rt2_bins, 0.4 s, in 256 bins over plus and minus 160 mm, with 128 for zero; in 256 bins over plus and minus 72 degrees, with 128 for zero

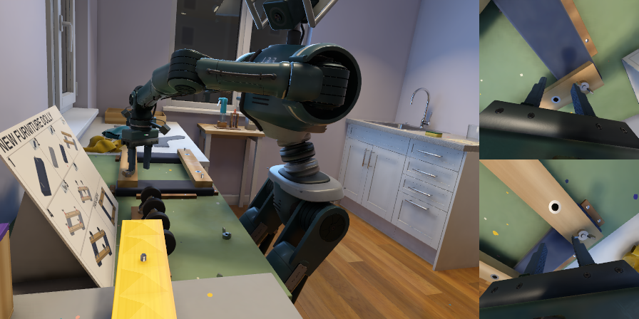R 409 -499 72, 0 -1 -100, 83 -55 1, 49. L 423 -167 73, 1 0 -100, 76 65 1, 49. Base. Camera 463 878 370, -33 -92 -23, -94 31 11

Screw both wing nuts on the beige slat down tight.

0 153 126 127 128 129 155 142 136 151 128 128 127 155 142 128 128 128
